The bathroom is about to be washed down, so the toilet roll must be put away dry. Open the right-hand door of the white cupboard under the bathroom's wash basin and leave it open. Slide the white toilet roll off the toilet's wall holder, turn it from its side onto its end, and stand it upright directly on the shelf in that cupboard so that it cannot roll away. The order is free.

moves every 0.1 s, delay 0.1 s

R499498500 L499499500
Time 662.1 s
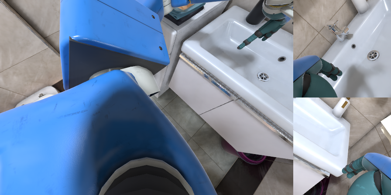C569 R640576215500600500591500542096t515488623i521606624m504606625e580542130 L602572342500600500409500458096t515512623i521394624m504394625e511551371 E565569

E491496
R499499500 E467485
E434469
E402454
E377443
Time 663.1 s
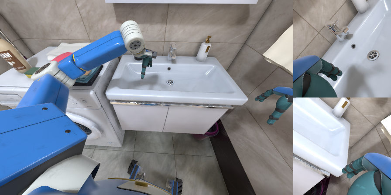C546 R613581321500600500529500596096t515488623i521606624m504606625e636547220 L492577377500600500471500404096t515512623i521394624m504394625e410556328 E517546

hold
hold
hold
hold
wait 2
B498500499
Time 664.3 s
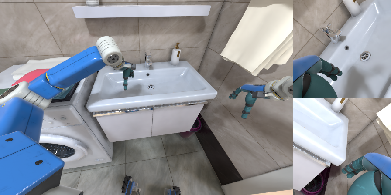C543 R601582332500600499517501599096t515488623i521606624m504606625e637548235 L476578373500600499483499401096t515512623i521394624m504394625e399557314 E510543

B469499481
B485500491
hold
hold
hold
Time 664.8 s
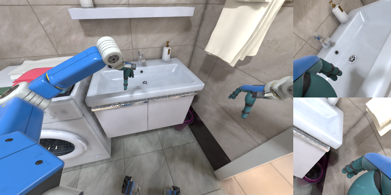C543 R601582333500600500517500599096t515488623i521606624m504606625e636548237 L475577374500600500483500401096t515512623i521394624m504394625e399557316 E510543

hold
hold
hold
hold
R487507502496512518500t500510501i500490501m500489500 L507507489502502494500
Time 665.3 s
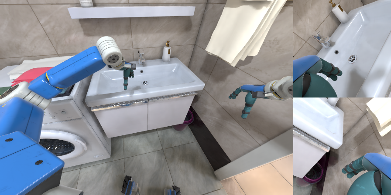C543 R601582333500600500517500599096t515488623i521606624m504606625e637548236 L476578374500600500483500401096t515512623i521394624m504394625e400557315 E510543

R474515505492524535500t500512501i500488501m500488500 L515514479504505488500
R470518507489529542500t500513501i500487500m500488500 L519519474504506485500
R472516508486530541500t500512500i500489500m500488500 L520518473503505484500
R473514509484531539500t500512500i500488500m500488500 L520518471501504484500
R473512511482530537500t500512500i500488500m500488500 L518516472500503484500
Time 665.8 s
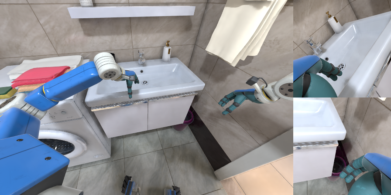C543 R588588335446584496545533583072t515503625i521589625m504591625e635560241 L484585364519598504477509403096t515512623i521394624m504394625e394566309 E510543

R473511512481529534500t500511500i500488500m500488500 L516516473499501484500
R474510512479528532500t500510500i500489500m500488500 L514516474497500483500
R473509513478527529500t500509500i500495500m500495500 L512517476496498483500
R473509514477526526500t500502500i500496500m500495500 L509518478495497484500
R472510514477525522500t500503500 L506519481494495484500
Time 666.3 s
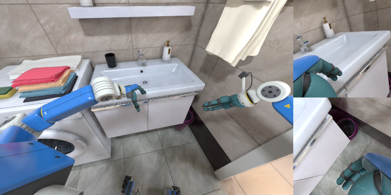C543 R573593343409538514540584535037t515520625i521572625m504573625e631574249 L494594351548588502479513403096t515512623i521394624m504394625e390580298 E510543

R472511514477523519500t500504499i500496499m500497499 L504519484493493484500
R471513514478522515500t501516496i500489497m500495498 L501521486492491485500
R470515515479521513500t500501500i500501500m500499500 L499523488491489486500
R471517514481520510500i500504501m500501501e484516519 L497525491490487486500
R472519514484519507500 L495526493489486487500
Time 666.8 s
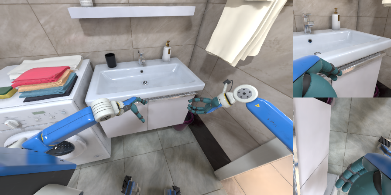C543 R558600352411519542513598484021t516530623i521564624m504568624e624582259 L496605343570571499496504400096t515512623i521394624m504394625e389596282 E510543

R472521514487518504500 L493528493488485487500e508526464
R473521514490517502500 L492528494489484488500e510525463
R474522513493516500500 L491529494488483489500e514525461
R475523514497515499500 L491529494488482489500e517524460
R476523514501513498500 L490528493488481490500
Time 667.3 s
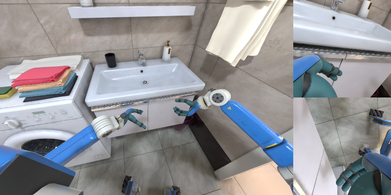C543 R544611361427524563497592461031t515524624i521570625m504570625e616589268 L494619340584554508522480404096t515512623i521394624m504394625e394610262 E510543

R477523513504512497500 L489528493488481490500
R478521512508510496500 L489526492488481490500
R478519511511509496500 L489525492488480490500
R477516510514507496500 L488524491488480490500
R476512508516505496500 L488524490488480491500
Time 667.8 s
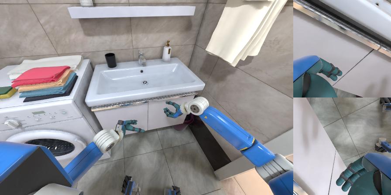C543 R532624369442520579494596471031t515524624i521570625m504570625e606597271 L488633337587541528546454424096t515512623i521394624m504394625e406620241 E510543

R474509505518502495500 L487523489488479491500e528507467
R474505502518501496500 L488521489489480492500e527504471
R483501500512501498500 L492512493493488495500e518502482
L497504497e508501493
R500499500 Le502501500
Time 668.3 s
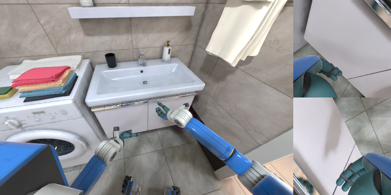C543 R520627372447501585500600499031t515524624i521570625m504570625e596608269 L482644333580536548558434452096t515512623i521394624m504394625e419623225 E510543

hold
hold
hold
R500497498 L500497499
hold
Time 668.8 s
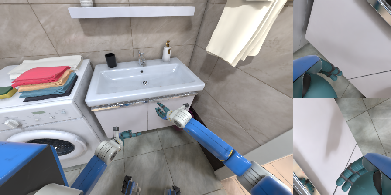C543 R520627372447500585500600500031t515524624i521570625m504570625e596608269 L482645333580536548558434453096t515512623i521394624m504394625e420623225 E510543

L500498499
hold
hold
R494496512
R488494523501499500500
R487495524
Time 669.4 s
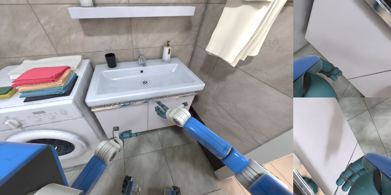C543 R518626375447500585500600500031t515524624i521570625m504570625e595608271 L482644333580536548558434453096t515512623i521394624m504394625e420623225 E510543

R490497518
R493498514
R494498511
R496499507
hold
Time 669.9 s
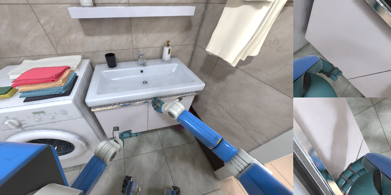C543 R514626384446500584500600500031t515524624i521570625m504570625e589605279 L482644333580536548558434453096t515512623i521394624m504394625e420623225 E510543

hold
Rt500505500i500496500m500495500
hold
Rt500505500i500495500m500495500
Rt500504500i500495500m500495500
Rt500504500i500495500m500495500
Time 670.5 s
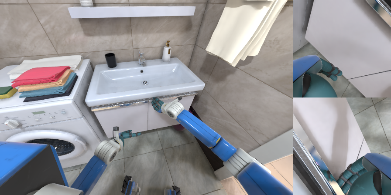C543 R514626384446500584500600500022t515529624i521566625m504565625e588605279 L482644333580536548558434453096t515512623i521394624m504394625e420623225 E510543

Rt500504500i500495500m500500499
Rt500501500i500499500m500498499
Rt501515495i499490496m500493497
Rt503530487i499481492m500487495
Rt505538480i499474488m501484493
hold
Rm501483493
hold
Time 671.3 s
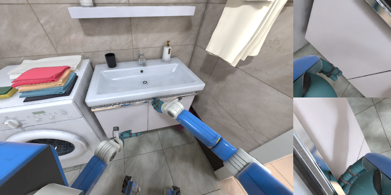C543 R514626384446499584500600501012t515535623i520561625m505563625e588605279 L482644333580536548558434453096t515512623i521394624m504394625e420623225 E510543

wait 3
R502499493
R504498487499499500500
R507498479499498500500
R511498473500497500500
R516499465500495500500
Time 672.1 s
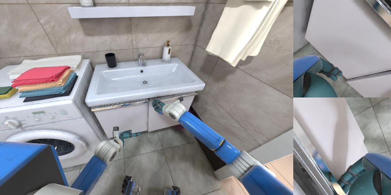C543 R515626380445500583500600500013t515534623i520561625m504563625e591606276 L482644333580536548558434453096t515512623i521394624m504394625e420623224 E510543

R520499460500493500500
R524499459500492500500
R527499460500491500500
R529499462499491500500
R531499464499490500500
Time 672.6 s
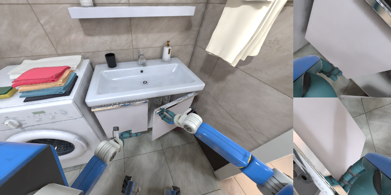C543 R525626360434499575500600501012t514535623i519561625m504563626e609603261 L482644333580536548558434453096t515512623i521394624m504394625e420623225 E510543

R534499465499490500500i501474488
R536500468500490499500e536456476
R538500470500491499500
R539500472499492499500
R541500474499493499500
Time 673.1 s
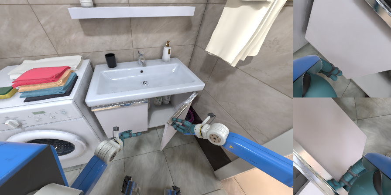C543 R542626341422499563500600501010t513536623i518561625m504560626e628583247 L482644333580536548558434453096t515512623i521394624m504394625e420623225 E510543

R543500477500493499500
R544500479500495499500
R546499482500497499500
R547499484t507535482i501473487m500489495
R548499487
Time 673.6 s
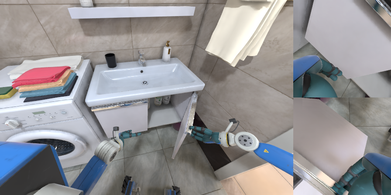C543 R564626329416500554500600500010t514535623i518561625m504559624e634570231 L482644333580536548558434453096t515512623i521394624m504394625e420623225 E510543

R548499490500503500500
R549499493500506500500i499473487m501491497
R549498496500508499500
R548498498500510499500t507536481m500494500
R542498501500510499500
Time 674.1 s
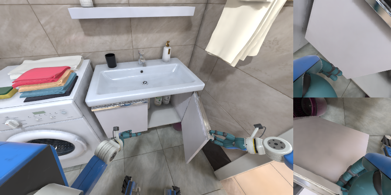C543 R589626323418499557499600500009t514535623i519562625m505556620e635566220 L482644333580536548558434452096t515512623i521394624m504394625e419623225 E510543

R535498503500509499500t508536481i501471486m500496502
R525498503500507499500
R517498504500506499500t509537480m500499503
R509498504
hold
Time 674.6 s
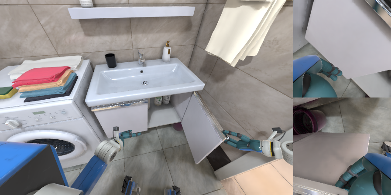C543 R605626324425500566500600500009t513534623i520562625m504554620e634564217 L482644333580536548558434453096t515512623i521394624m504394625e419623225 E510543

Rt509538480m500501504
hold
Rt507529488i500477490m500501503
Rt502511497i500492498m500500501
Rt500499500i499501500m500501500
R500497503t500498499i499503500m500504500
Rt500496500i499505500m500506501
Rt502492500i500507499m500514504
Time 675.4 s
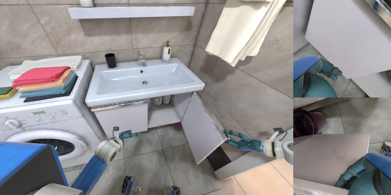C543 R605626324426500567500600499013t513531624i520564626m504554619e634564217 L481644333580536548558434453096t515512623i521394624m504394625e419623225 E510543

Rm500518507
Rt502496501i501501500m500520507
R501500499m500517505
R508499491t500501500m500501501
R516499481t500501500m500494500
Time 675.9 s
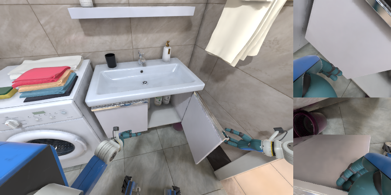C543 R606626324426500567500600500034t515524624i521569625m504576626e634564216 L481644333580536548558434453096t515512623i521394624m504394625e419623225 E510543

R518499474m500492499
R517500469
R515501464
R509504461500498499500
R484518468498489492500
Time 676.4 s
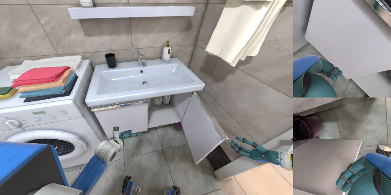C543 R615627310426501568500600500029t515525624i521569625m504569625e633559206 L482644333580536548558434453096t515512623i521394624m504394625e419623225 E510543

R458533477497480484500
R450539481498477481500
R454537480500479482500
R458535481502484484500
R459534484504488488500
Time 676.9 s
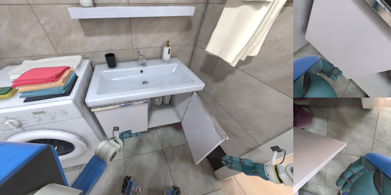C543 R597644296412522542525597501029t515525624i521569625m504569625e634558208 L482644333580536548558434453096t515512623i521394624m504394625e419623225 E510543

R457532489505493493500
R453531493506498497500
R448528497507503502500
R443525500506507505500
R440524503503511508500e471560484
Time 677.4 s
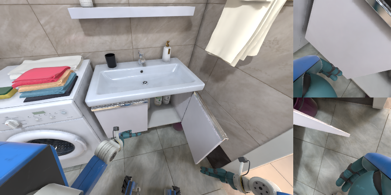C543 R573662290411527537534593514029t515525624i521569625m504569625e631572210 L482644333580536548558434453096t515512623i521394624m504394625e419623225 E510543

R439523506500514510500e456569474
R441523508496517511500e440570469
R443523510492520511500e428565470
R448524511487524511500e417556473
R455522510485525510500e416544480
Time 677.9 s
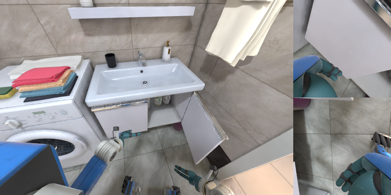C543 R542674295420513559519598504029t515525624i521569625m504569625e606606199 L482644333580536548558434453096t515512623i521394624m504394625e419623225 E510543

R473513506489516506500e444524489
R490504502495506502500e478508496
R499500500e496502499
Re500500499
hold
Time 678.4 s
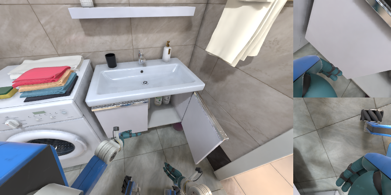C543 R530681298435516574508599485029t515525624i521569625m504569625e583618193 L482644333580536548558434453096t515512623i521394624m504394625e420623225 E510543

hold
hold
R499499500
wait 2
R500499500
hold
B500500501
B500500505
B500500510
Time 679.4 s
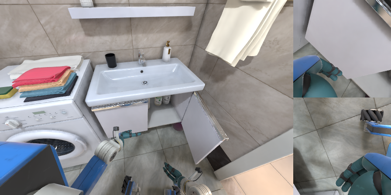C543 R530681298435516574508599485029t515525624i521569625m504569625e583618193 L482644333580536548558434453096t515512623i521394624m504394625e420623225 E510543

B500500516
B500500522
B500500528
B500500533
B500500538
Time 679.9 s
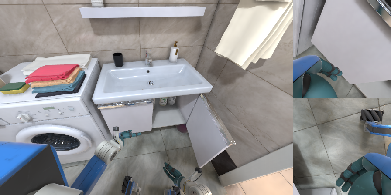C543 R530681298435516574508599485029t515525624i521569625m504569625e583618193 L482644333580536548558434453096t515512623i521394624m504394625e420623225 E510543

B500500542
B499500548
B499500552
B500500557
B500500561
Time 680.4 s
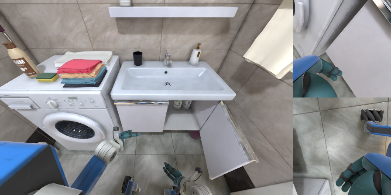C543 R530681298435516574508599485029t515525624i521569625m504569625e583618194 L482644333580536548558434453096t515512623i521394624m504394625e420623225 E510543

B500500565
B500500567
B500500571
B500500574
L500499499500499500500 B500500577
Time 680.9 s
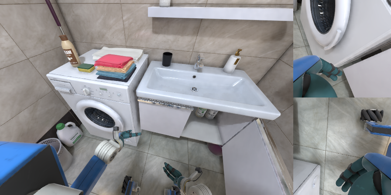C543 R530681298435516574508599485029t515525624i521569625m504569625e583618193 L482644333580536548558434453096t515512623i521394624m504394625e420623225 E510543

B500501579
B500501581
B499500583
L500499500 B499500584
B500500585
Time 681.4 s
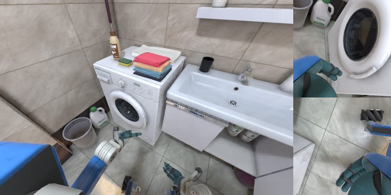C543 R530681298435516574508599485029t515525624i521569625m504569625e583618193 L482644333580536548558434453096t515512623i521394624m504394625e420623225 E510543

B500500585
B500500584
B500500585
B500500585
B499500583
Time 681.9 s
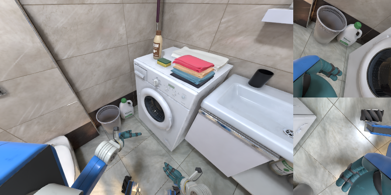C543 R530681298435516574508599485029t515525624i521569625m504569625e583618193 L482644333580536548558434453096t515512623i521394624m504394625e420623225 E510543

B499500582
B500500579
B500500577
B500500575
B500500573
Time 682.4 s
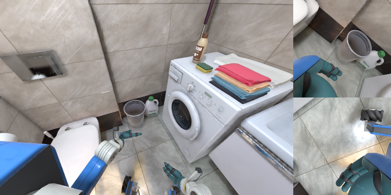C543 R530681298435516574508599485029t515525624i521569625m504569625e583618193 L482644333580536548558434453096t515512623i521394624m504394625e420623225 E510543

B500500569
B500500566
B500500561
B500500558
B500500554
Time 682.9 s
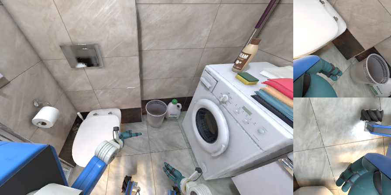C543 R530681298435516574508599485029t515525624i521569625m504569625e583618193 L482644333580536548558434453096t515512623i521394624m504394625e420623225 E510543

B500500548
B499500544
B499501540
B500501534
B500500529
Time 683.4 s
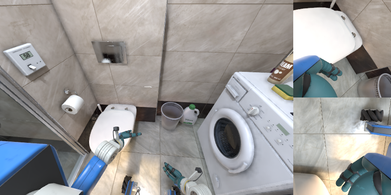C543 R530681298435516574508599485029t515525624i521569625m504569625e583618194 L482644333580536549559434453096t515512623i521394624m504394625e420623225 E510543

B500499524
B500500518
B500500512
B500500507
hold
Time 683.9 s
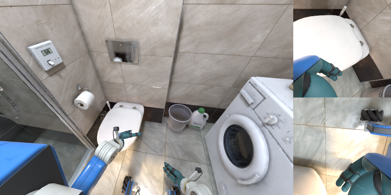C543 R530681298435516574508599485029t515525624i521569625m504569625e583618194 L482644333580536549559434453096t515512623i521394624m504394625e420623225 E510543

hold
hold
Lt500501500i500499500
Lt500506498i500493497m500496498
Lt500514493i500485492m500489494
Lt502519488i500481488m500483489
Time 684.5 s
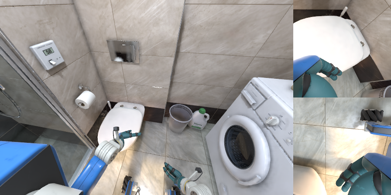C543 R530681298435516574508599485029t515525624i521569625m504569625e583618193 L482644333580536549559434453096t515516622i521392623m504391624e420623225 E510543

Lt503518487i500482487m500484488
Lt500511490i500489490
Lt502505494i500494493m500492493
Lt500502497
Lt498501499
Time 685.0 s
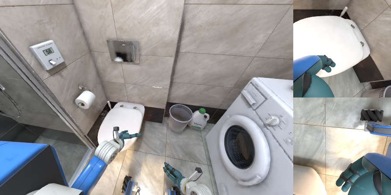C543 R530681298435516574508599485029t515525624i521569625m504569625e583618193 L482644333580536549559434453096t518536607i521371608m504371609e420623225 E510543

L490498503500497498500t497496504i500505504m500505504
L470497509500490494500i500505504m500505504
L453496514501485492500t500496504i500505504m500505504e494494489
L447495516501483491500t500497503i500503503m500503503e494495491
L447495516501483490500t500497502e497497493
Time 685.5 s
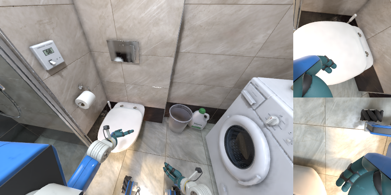C543 R530681298435516574508599485029t515525624i521569625m504569625e583618194 L468643338574529560559429462096t515532611i521376612m504375613e419622222 E510543

L448495516501483490500t500498500m500501500e500499496
L448496516501482491500t500489506i500508504m500505502e501500499
L448496517501482491500t500498501i500502501m500501500
L448495517501483490500t500494504i500506503m500503502
L449495517501483490500t500486506i500511504m500506502
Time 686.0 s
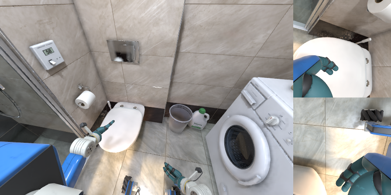C543 R530680298435516574508599485029t515525624i521569625m504569625e583618193 L439641348556516581555419479096t515525615i521381615m504379615e418621221 E510543

L449495517500482491500t500483508i500513505m500507503e502504513
L449495517500482491500t500508496i500492496m500496499
L449494517501483490500
L449495517501483490500
L450494517500482491500e500505524
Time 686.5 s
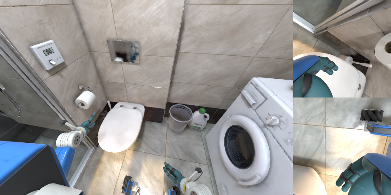C543 R530681298435516574508599485029t515525624i521569625m504569625e583618193 L411638358530507595543410493096t515526615i521380614m504378615e419623228 E510543

L449494518500482491500e500505528
L449494518501483491500t500501499e510508534
L450494518501483491500e513508538
L461495514500486492500e511505534
L479497507500492496500
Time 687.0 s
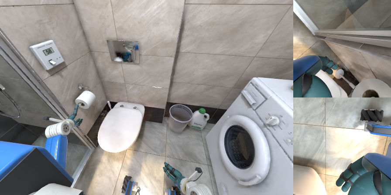C543 R530681298435516574508599485029t515525624i521569625m504569625e583618193 L383635367501503600527404503096t516529613i521378613m504378615e421626244 E510543

hold
hold
hold
L502498516
L502499532
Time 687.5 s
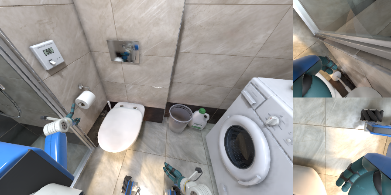C543 R530681298435516574508599485029t515525624i521569625m504569625e583618193 L380636369497504600525403505096t515529613i521378613m504378615e422627249 E510543

L503499538500499500500
L503499534
L503498526
L503498519
L503499515e507498517
